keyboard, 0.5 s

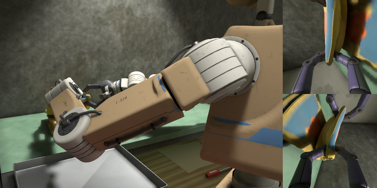R -228 270 1000, -90 35 26, -33 -94 10, 5, tips 0 -11 145, 0 11 145. L -331 265 936, -48 36 80, 19 93 -31, 4, tips 0 11 145, 0 -10 146. Base. Camera 1175, 0 24 97, 100 -1 0

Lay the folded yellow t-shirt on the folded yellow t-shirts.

R> d8 f15 s15 k1 l1 x5 L> d8 f17 s17 k1 l1 x4
